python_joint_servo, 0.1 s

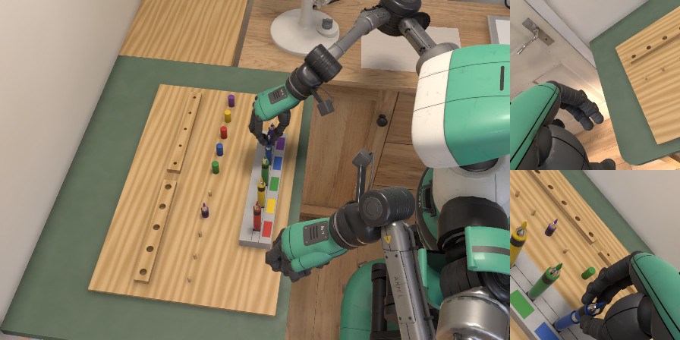R joints 109 66 -79 131 -108 71 -132, 487 -140 126, 5 3 -100, 94 34 6, 8, tips 15 34 124, 24 58 125, 6 55 125, -10 43 56, -22 42 51. L joints 137 76 -70 132 97 -106 62, 381 248 280, 0 -1 -100, -99 -15 1, 42, tips 15 -18 124, 23 -75 125, 6 -75 125, -10 -40 66, -21 -39 59. Torso joints 149. Base. Camera 387 698 1121, 9 -59 -80, -99 -15 0
right.servo_j([1.901, 1.158, -1.382, 2.284, -1.878, 1.244, -2.303])
right.gripper.move(0.008)
right.move_thumb(0.015, 0.034, 0.124)
right.move_index(0.024, 0.058, 0.125)
right.move_middle(0.006, 0.055, 0.125)
right.move_ring(-0.010, 0.043, 0.056)
right.move_little(-0.022, 0.042, 0.051)
left.servo_j([2.386, 1.335, -1.226, 2.298, 1.694, -1.851, 1.091])
left.gripper.move(0.042)
left.move_thumb(0.015, -0.018, 0.124)
left.move_index(0.023, -0.075, 0.125)
left.move_middle(0.006, -0.075, 0.125)
left.move_ring(-0.010, -0.040, 0.066)
left.move_little(-0.021, -0.039, 0.059)
torso.move(0.149)
base.move(0.000, 0.000, 0.000)

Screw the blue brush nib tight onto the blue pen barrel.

right.servo_j([1.895, 1.162, -1.385, 2.289, -1.885, 1.239, -2.301])
right.gripper.move(0.000)
right.move_thumb(0.015, 0.046, 0.121)
right.move_index(0.023, 0.055, 0.124)
right.move_middle(0.006, 0.048, 0.122)
right.move_ring(-0.011, 0.043, 0.055)
left.move_thumb(0.015, -0.017, 0.124)
left.move_little(-0.021, -0.040, 0.059)
